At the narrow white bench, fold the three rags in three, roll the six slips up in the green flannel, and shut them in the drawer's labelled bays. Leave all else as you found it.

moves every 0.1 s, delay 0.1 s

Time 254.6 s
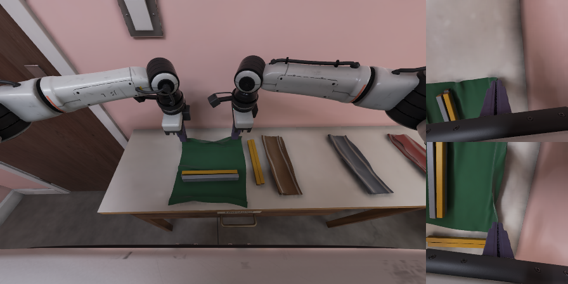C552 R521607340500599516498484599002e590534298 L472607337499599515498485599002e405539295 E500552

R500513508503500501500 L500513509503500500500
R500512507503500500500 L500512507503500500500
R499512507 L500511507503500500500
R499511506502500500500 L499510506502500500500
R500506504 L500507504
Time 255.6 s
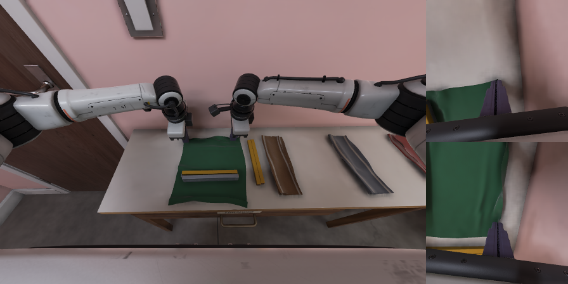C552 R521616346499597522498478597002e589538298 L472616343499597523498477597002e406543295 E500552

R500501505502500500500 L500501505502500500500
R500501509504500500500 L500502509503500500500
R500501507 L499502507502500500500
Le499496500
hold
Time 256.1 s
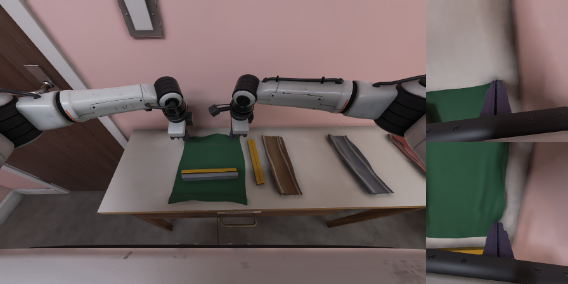C552 R521616348499597526498474597002e588539298 L472617346499597525498475597002e406543295 E500552

L500499500
hold
R500500500500500500522 L500500500500500500522
hold
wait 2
R500502499 L500502499500500500500
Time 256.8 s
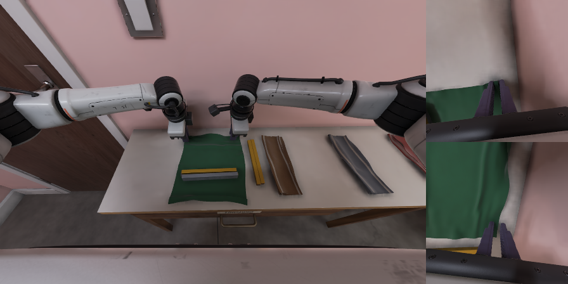C552 R521616349499597526498474597024e588539299 L472616346499597526498474597024e406542295 E500552

hold
hold
hold
R500489497499500500518 L500490497499500500522
R501478494498501500500 L501479493498500500500
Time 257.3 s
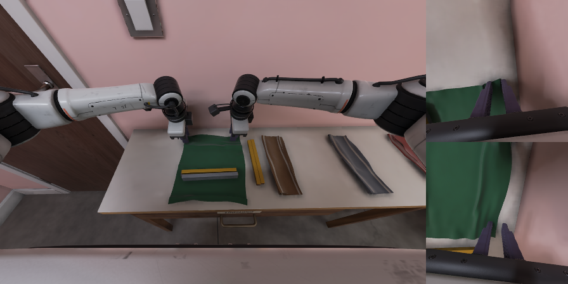C552 R521616348500597525498475597024e588538299 L472616346499597525498475597024e406542295 E500552

R504480492498506501500 L504480490497500500500
R508490491497512502500 L507490487497500500500
R510495492496515503500e507494498 L508495487497500500500
R510496492497515503500e508495497 L508495487497500500500
R509496491497515502500 L509495486497500500500
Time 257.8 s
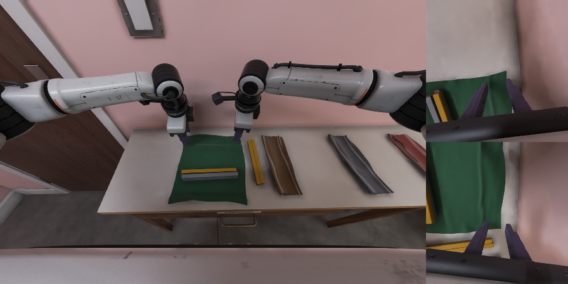C552 R525608343500598520520480596042e592534297 L475608339500598520498480598046e407539296 E500552

R509496491497515502500 L508495486497500500500
R510496491497515503500 L508495486497500500500
R510496491497515503500 L508495486497500500500
R510496491496515502500 L508495486496500500500
R509496492496514502500 L508495487496500500500
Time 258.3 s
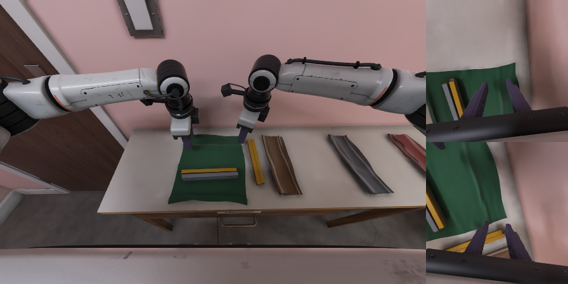C552 R530605339500599515545486588042e596534295 L479605332499599515498485599046e408538297 E500552

R509496492497514502500 L508496487497500500500
R509496491497515502500 L509496486497500500500
R507499491498515502500 L509498486
R505503490498516501500 L508500486498500500500
R504504489498516501500 L508502485498500500500
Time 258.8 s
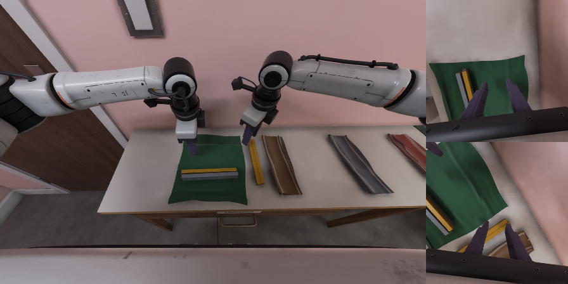C552 R535604334500600510568493573042e601534293 L484603324499599510498490599046e411537298 E500552

R504504490498516501500e504498498 L509502485498500500500
R505504490498516501500 L509502485497500500500
R504504489498516501500 L509502486
R504504489498516501500 L509502486498500500500
R504504490498516500500 L508502485498500500500
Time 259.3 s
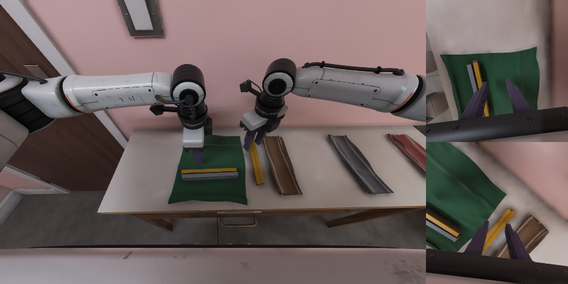C552 R537607327501600506589497545042e604535290 L489604315499600506498494600046e416538300 E500552

R504504490498516500500 L509502485498500500500
R504504490498516501500 L509501486498500500500
R504504490498516501500 L509501486498500500500
R504504490498516501500 L509501485498500499500
R504504489498516501500 L508502485498500499500
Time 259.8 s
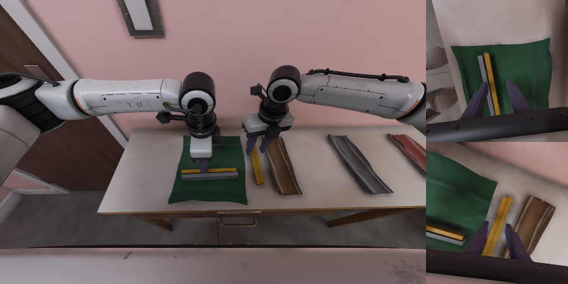C552 R539609322501600502599499516042e607537289 L494605307500600502498498600046e420539301 E500552

R503504490498514501500 L508502487498500500500
R502502494499509501500 L505501492
hold
R500500500
L500500500
R500501500 L500501500
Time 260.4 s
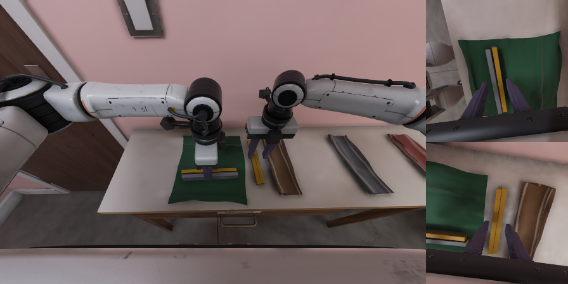C552 R540610319500600500600500501042e609538287 L497606303500600500498500600046e422540301 E500552

R500504500 L501505500
R499507500 L501509500500499500500
R499508500 L501511500500498500500
R500507500 L501512500500498500500
R500507500 L501512500
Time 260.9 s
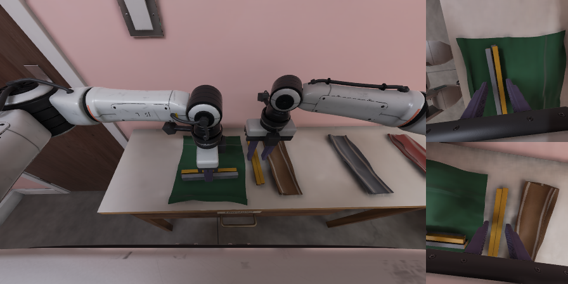C552 R540613319500600500600500502042e608539287 L497610303500600500496500600046e422542301 E500552

R500508500 L501513500
R500507500 L500513500
R500506500e498500501 L500512501
R500504500e497498502 L500507500
hold
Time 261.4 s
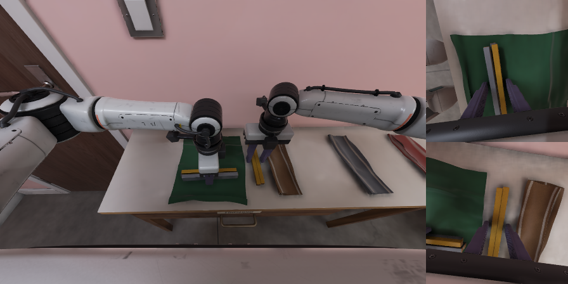C552 R540617319500600500600500502042e608541287 L497617303500600500496500600046e422546301 E500552

R500500500500500500500 L500500500
hold
R500500500500500500492 L500500500500500500492
hold
hold
hold
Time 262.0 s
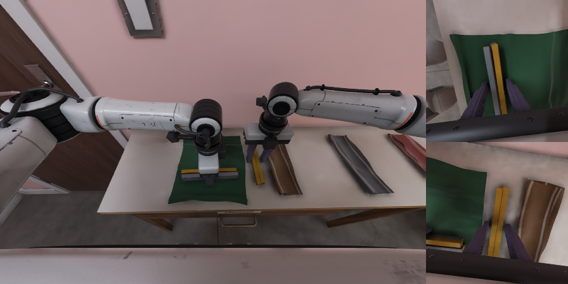C552 R540616319500600500600500502034e608540287 L497616303500600500496500600038e422546301 E500552

R500500500500500500492 L500500500500500500492
hold
R500500500500500500492 L500500500500500500492
hold
L500500500500500500492
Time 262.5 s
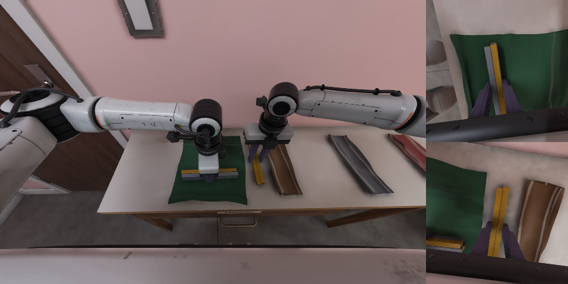C552 R540616319500600500600500502027e608540287 L497616303500600500496500600025e422546301 E500552

hold
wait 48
R500497500 L500498500
R500495500 L500496500
R500496500 L500496500
hold
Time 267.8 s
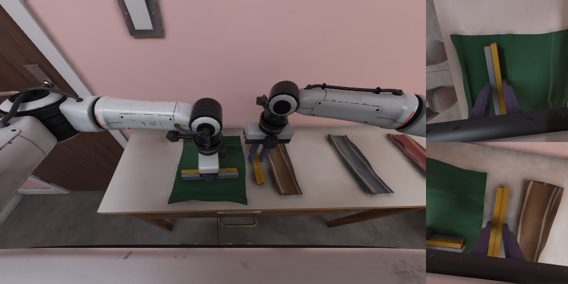C552 R540615319500600500600500502027e608539287 L497615303500600500496500600025e422545301 E500552

hold
hold
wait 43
R500497500 L500499504
R501494500 L501499508500501500500
R501493500 L501499510500502500500
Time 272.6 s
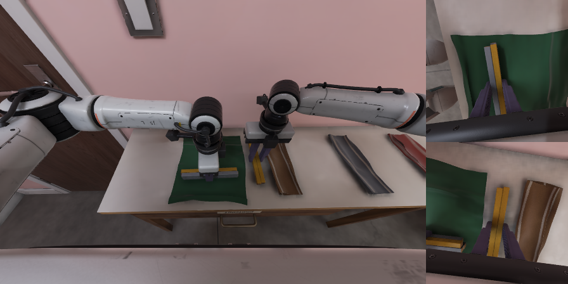C552 R540614319500600500600500502027e608539287 L497615305500600500496500600025e423545301 E500552

R501493500 L501499510500502500500
R502493500 L501500509500502500500
R503492499 L502500510500502500500
R503491499 L502500510
R503491499 L501500509500501500500
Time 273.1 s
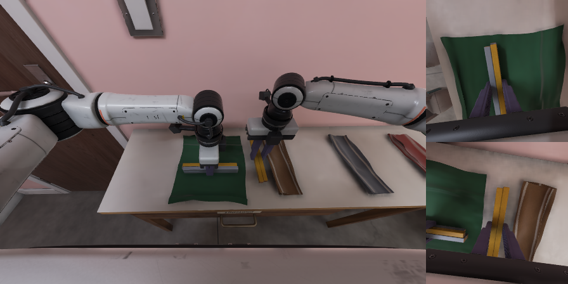C552 R541611319500600500600500502027e609537287 L498615309500600500499500600025e424545301 E500552

R503491498 L500503506
R504491498 L500504502
L500503500
hold
R500500500
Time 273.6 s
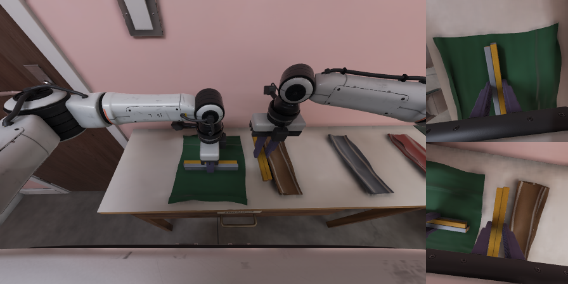C552 R543606318500600500600500502027e611536286 L498616312500600500500500600025e424545301 E500552

hold
hold
hold
L500500500500501500511
hold
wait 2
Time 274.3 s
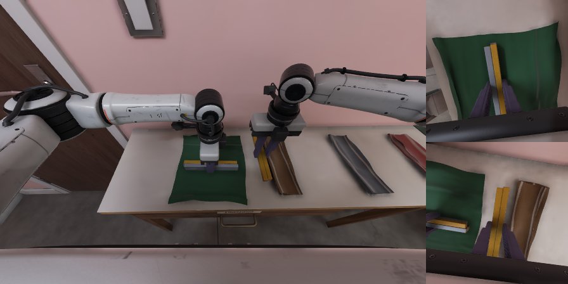C552 R543606318500600500600500502027e611536286 L498616312500600500501500600025e424545301 E500552

hold
hold
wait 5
R500499500 L500491500
R500498500 L500482500
R500497500 L500478500
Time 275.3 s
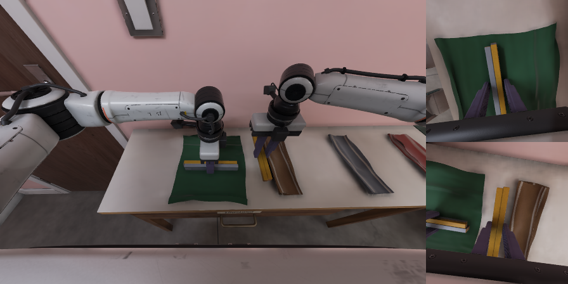C552 R543606318500600500600500502027e611536286 L498613312500600500501500600036e424543302 E500552

R499497500500499500500 L499480499
R494498499500493500500 L492487496500499500500
R489498498500486500500 L485493493
R486498498500483500500 L482497492
R486498498500483500500 L482497492
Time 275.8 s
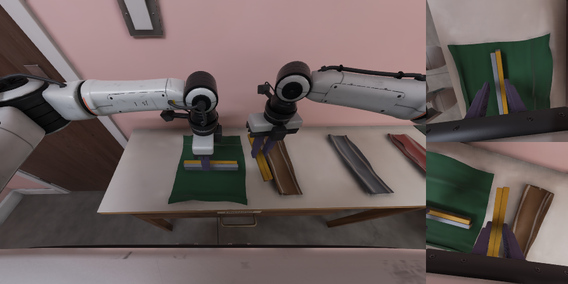C552 R539605318500600500598500519027e608535288 L493606309500600500500500600036e418540300 E500552

R486499498500483500500 L482497492500499500500
R486499498500483500500 L482497492
R486499498500483500500e490497507 L483497491
R486498498500484500500e490495507 L483496491
R486498498500484500500 L482496492
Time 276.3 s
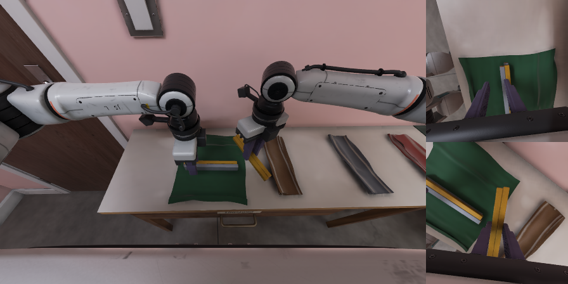C552 R531604316500600500587500550027e602534292 L483604305500600500499500600036e408539297 E500552

R486498498500483500500 L482497492499499500500
R487498498500483500500 L482497492
R486499498500483500500 L483497492
R484500498500483500500 L483498491500500501500
R481501497500484500500 L484500490e485497491
